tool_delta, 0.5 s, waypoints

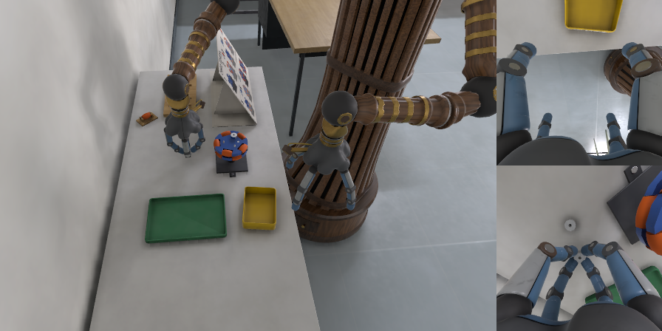R -214 934 907, 1 100 0, 18 0 -98, 17, tips 0 -18 178, 19 -1 178, 0 19 177, -17 0 178. L 223 794 637, 0 100 0, -72 0 69, 195, tips 0 110 179, 110 0 179, 0 -110 179, -110 0 179. Base. Camera 991, 1 75 66, 100 -2 0

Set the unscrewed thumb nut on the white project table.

R501502539500498522485t500514492i481502489m500481489r519498488 L500500500 B500500500
